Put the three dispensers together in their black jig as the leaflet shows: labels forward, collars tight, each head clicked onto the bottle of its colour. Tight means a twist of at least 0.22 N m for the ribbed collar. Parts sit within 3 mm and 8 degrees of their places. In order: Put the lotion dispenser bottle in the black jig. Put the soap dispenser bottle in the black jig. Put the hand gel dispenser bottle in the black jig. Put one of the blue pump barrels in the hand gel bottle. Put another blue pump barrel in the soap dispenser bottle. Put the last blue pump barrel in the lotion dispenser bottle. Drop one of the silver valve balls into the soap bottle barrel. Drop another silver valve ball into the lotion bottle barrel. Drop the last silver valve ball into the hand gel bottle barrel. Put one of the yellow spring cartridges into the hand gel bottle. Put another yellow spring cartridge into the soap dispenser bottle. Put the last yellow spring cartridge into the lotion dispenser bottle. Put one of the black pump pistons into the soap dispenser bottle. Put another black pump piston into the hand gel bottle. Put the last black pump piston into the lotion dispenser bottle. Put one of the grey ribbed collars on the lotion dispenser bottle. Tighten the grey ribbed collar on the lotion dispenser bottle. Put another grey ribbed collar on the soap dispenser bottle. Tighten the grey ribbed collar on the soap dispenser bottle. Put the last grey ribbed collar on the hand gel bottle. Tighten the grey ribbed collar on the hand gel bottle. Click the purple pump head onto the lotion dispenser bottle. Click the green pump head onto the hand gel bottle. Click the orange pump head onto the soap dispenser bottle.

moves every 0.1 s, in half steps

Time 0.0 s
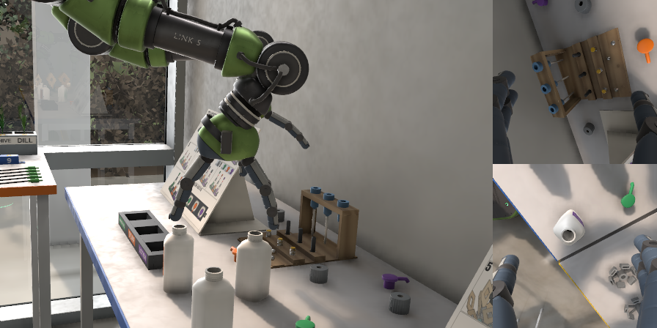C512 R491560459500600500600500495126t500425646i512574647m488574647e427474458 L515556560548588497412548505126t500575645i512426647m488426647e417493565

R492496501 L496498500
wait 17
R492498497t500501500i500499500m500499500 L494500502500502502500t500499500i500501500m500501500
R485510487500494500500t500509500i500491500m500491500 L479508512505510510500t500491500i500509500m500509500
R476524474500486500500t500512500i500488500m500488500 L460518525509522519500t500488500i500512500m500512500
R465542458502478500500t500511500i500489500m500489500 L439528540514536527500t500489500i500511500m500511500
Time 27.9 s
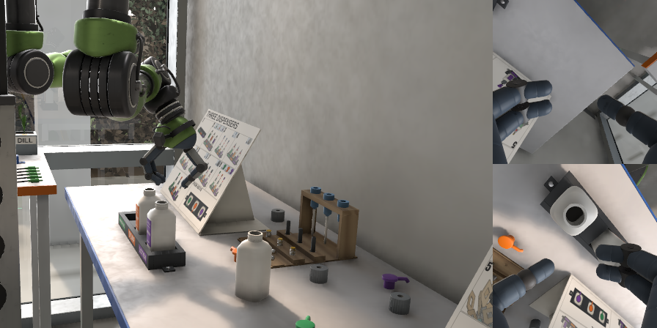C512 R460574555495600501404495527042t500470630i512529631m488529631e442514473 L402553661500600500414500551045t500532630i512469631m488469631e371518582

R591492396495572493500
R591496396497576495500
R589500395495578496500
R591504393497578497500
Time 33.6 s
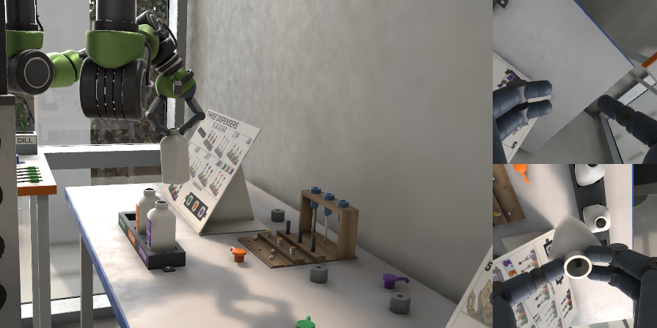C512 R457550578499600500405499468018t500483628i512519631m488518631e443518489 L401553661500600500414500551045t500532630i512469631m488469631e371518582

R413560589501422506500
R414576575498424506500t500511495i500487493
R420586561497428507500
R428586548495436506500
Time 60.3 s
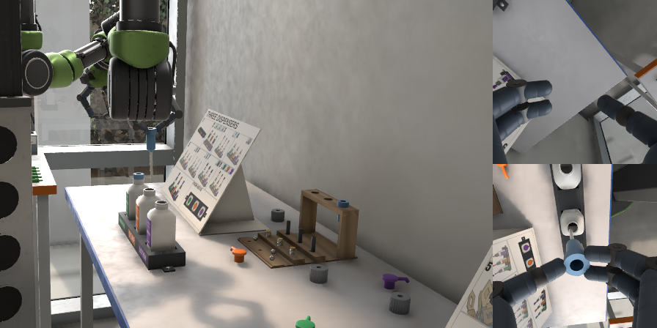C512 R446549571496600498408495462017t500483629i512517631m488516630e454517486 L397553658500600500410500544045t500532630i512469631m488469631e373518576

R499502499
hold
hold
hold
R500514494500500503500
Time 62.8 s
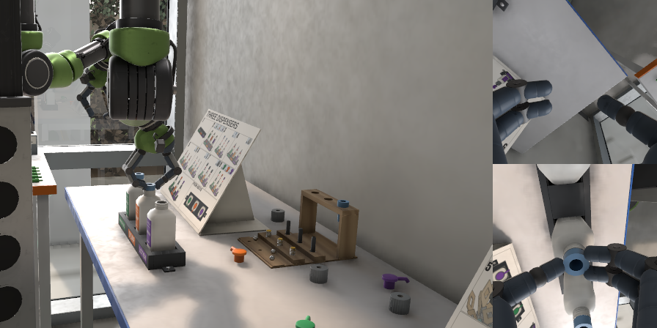C512 R446581571492600497408492462017t500482630i512517630m488516630e455516482 L397553658500600500410500544045t500532630i512469631m488469631e373518576

Rt500504498i500496498m500497498
R500498497t500501500i500499500m500499500
Rt500499500i500501500m500501500
Rt500498500i500502500m500502500
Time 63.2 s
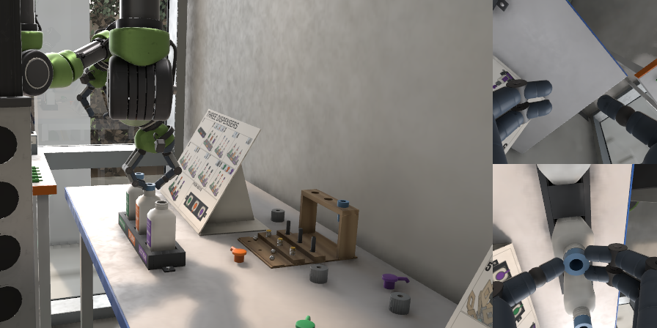C512 R446580571492600497408492462019t500481630i512518631m488517630e455516482 L397553658500600500410500544045t500532630i512469631m488469631e373518576

R499494499t500497500i500503500m500504500
R499488499t500496500i500504500m500505500
R499478499t500494500i500505500m500506500
R503468497m500505500
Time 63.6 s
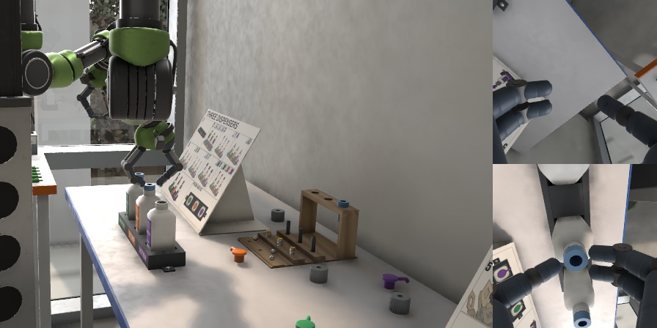C512 R446578571492600497408492462030t500476630i512523631m488522630e455516482 L397553658500600500410500544045t500532630i512469631m488469631e373518576

R521462495501502499500
R544460494501506496500
R570462492500512494500
R592464490500514494500
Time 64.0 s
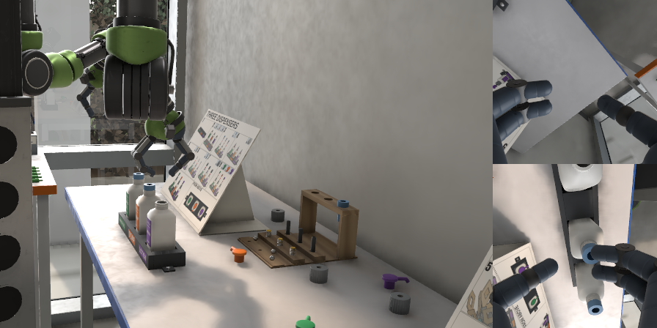C512 R454572570494600498406493466033t500474630i512524631m488524630e454516480 L397553657500600500410500544045t500532630i512469631m488469631e373518576

R609466489500518494500
R621472487500520492500
R630476487500524492500
R635482487498526493500
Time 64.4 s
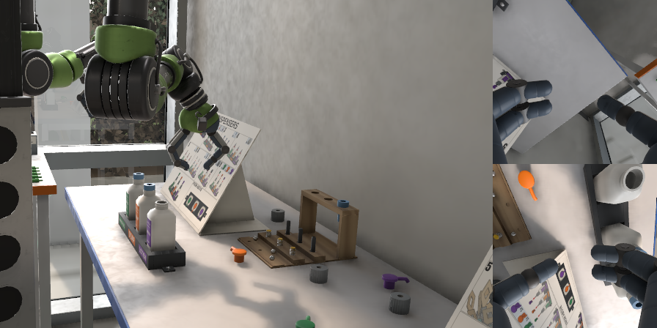C512 R475567568496600498403496477033t500474630i512524631m488524630e449516480 L397553657500600500410500544045t500532630i512469631m488469631e373518576

R637486488500526494500
R638492490500526494500
R638498490500526494500
R640504491500528494500
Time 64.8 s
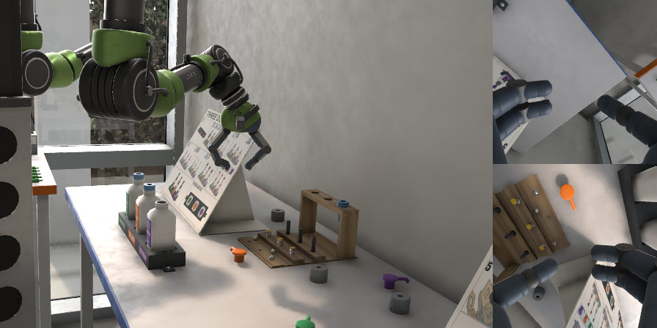C512 R498566567498600498400498492033t500474630i512524631m488524630e446517487 L397553658500600500410500544045t500532630i512469631m488469631e373518576

R640510491501528496500
R640514491500526497500
R638518492500524497500
R637522494500524497500
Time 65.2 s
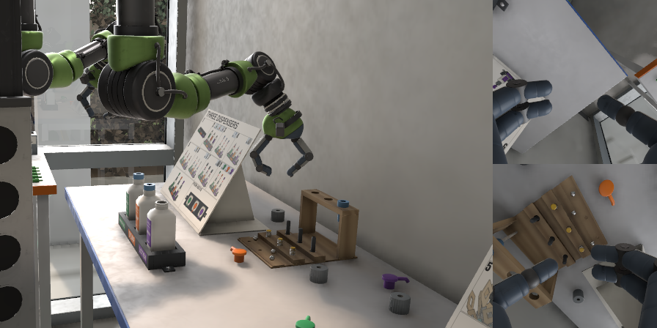C512 R519568566498600499400498506033t500474630i512524631m488524630e451518499 L397553658500600500410500544045t500532630i512469631m488469631e373518576

R634526494501522499500
R631530494503520500500
R626532494501518501500
R614534495501518501500
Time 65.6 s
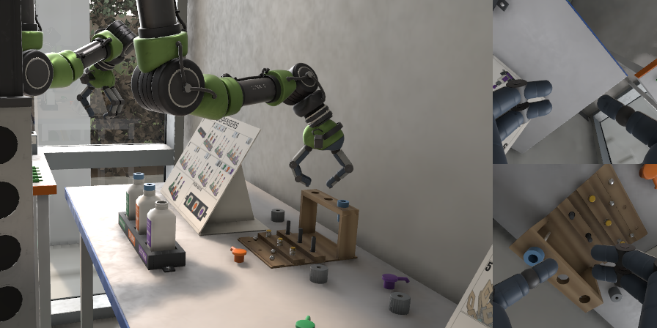C512 R542573565497600500402497518033t500474630i512524631m488524630e462517510 L397553658500600500410500544045t500532630i512469631m488469631e373518576

R596532497501514501500
R576530497503512503500
R547520497
R521510498
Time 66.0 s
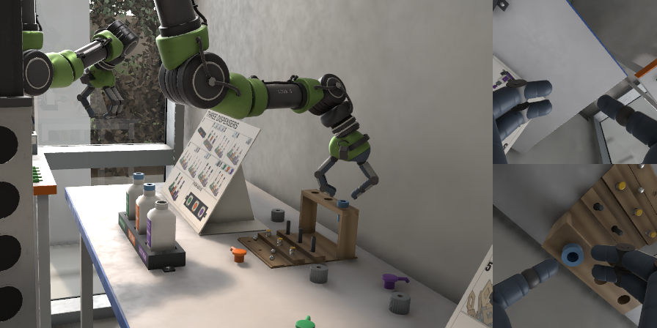C512 R556579565495600501404495526033t500474630i512524631m488524630e473513516 L397553657500600500410500544045t500532630i512469631m488469631e373518576

hold
hold
hold
hold
hold
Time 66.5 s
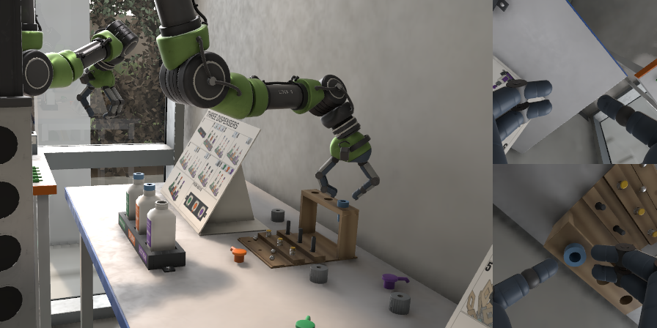C512 R557579565495600501404495526033t500474630i512524631m488524630e474513516 L397553657500600500410500544045t500532630i512469631m488469631e373518576

hold
R499500501
hold
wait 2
R499502499
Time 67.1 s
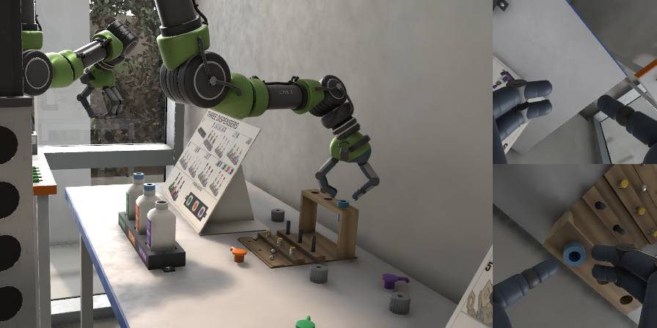C512 R557579565496600501404495526033t500474630i512524631m488524630e474513516 L397553657500600500410500544045t500532630i512469631m488469631e373518576

R499506499
R499512499
R499516499
R499518499
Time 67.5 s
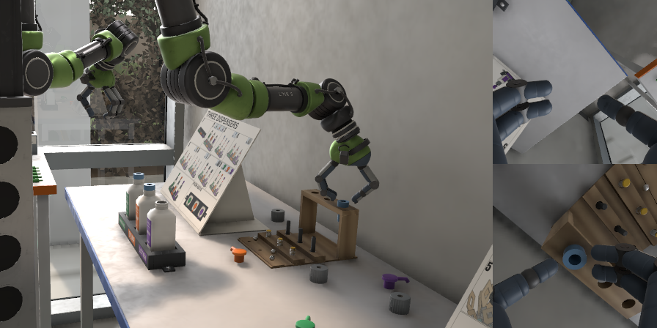C512 R557582565495600501404495526033t500474630i512524631m488524630e474513517 L397553657500600500410500544045t500532630i512469631m488469631e373518576

R499516499t500505500i500495500m500496500
R500510497m500495500
R500506497t500505500i500495500m500495500
Rt500505500i500495500m500495500
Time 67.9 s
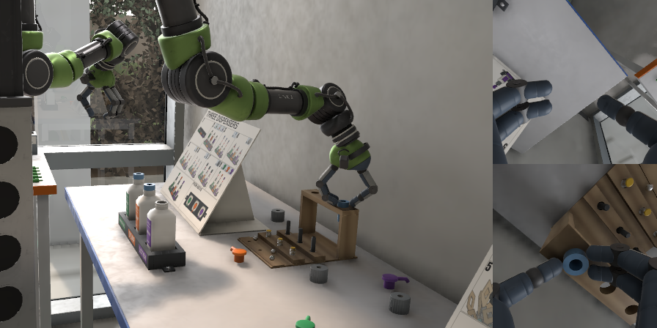C512 R557584565495600501404495526023t500479630i512519631m488520630e474513517 L397553657500600500410500544045t500532630i512469631m488469631e373518576

R499500499t500505500i500495500m500495500
Rt500505500i500495500m500495500
Rt500501499i500499499m500499500
Rt500504497i500497498m500498499
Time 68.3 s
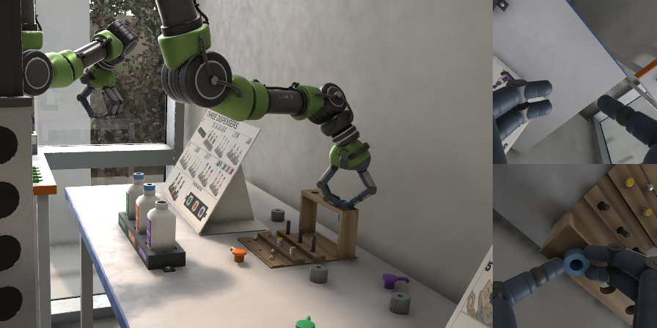C512 R557584565496600501404495526019t500481630i512518631m488517631e474513517 L397553657500600500410500544045t500532630i512469631m488469631e373518576

Rt500507496i500495497m500496498
Rt500509495i500493497m500494497
Ri500493497
R499492499i500492497
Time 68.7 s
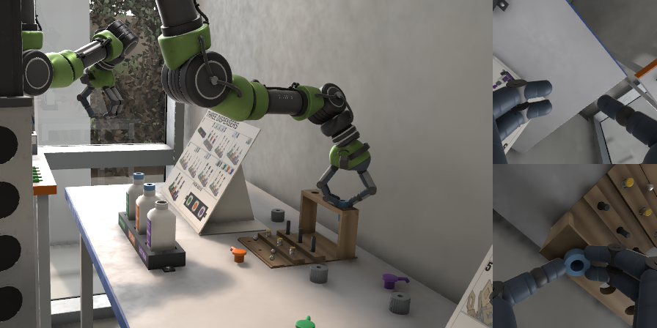C512 R557584565495600501404495526017t500483628i512517631m488517631e474513517 L397553657500600500410500544045t500532630i512469631m488469631e373518576

R499482499
R499466499t500507497m500494497
R499448499503500503500
R499428499
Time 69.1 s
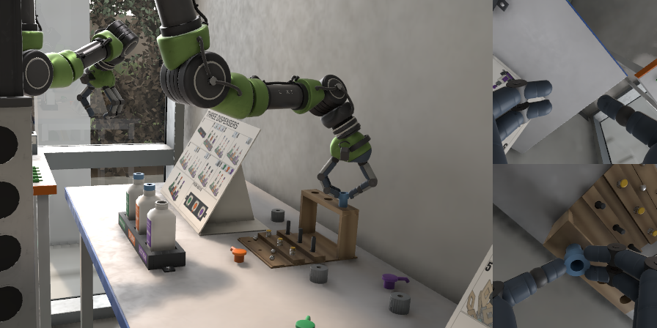C512 R557578565495600502404495526017t500483629i512517631m488517630e474513516 L397553657500600500410500544045t500532630i512469631m488469631e373518576

R499408499502500504500
R499392499
R500382500
R489380498500498500500
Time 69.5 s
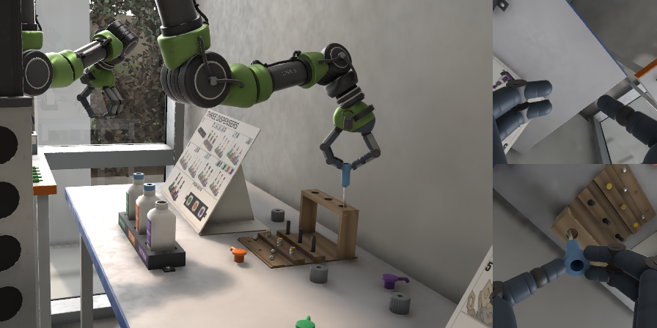C512 R557562565494600503404493526017t500483629i512517631m488517630e474513516 L397553657500600500410500544045t500532630i512469631m488469631e373518576

R472388495498498496500
R449400490497496494500
R427414487496496493500
R410426485496494493500
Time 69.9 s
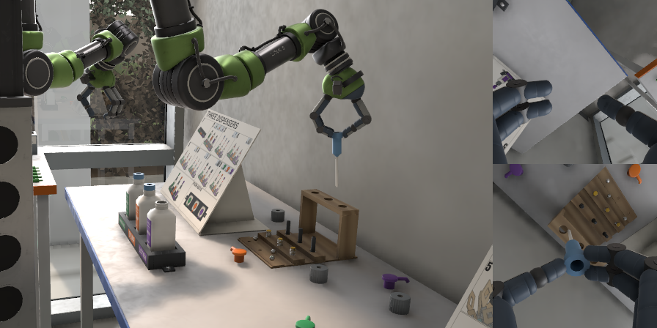C512 R550545564497600501403497524017t500483629i512517631m488517630e471514515 L397553657500600500410500544045t500532630i512469631m488469631e373518576

R395440481497494494500
R385452480497492497500
R375462479499492499500
R368472478497490500500
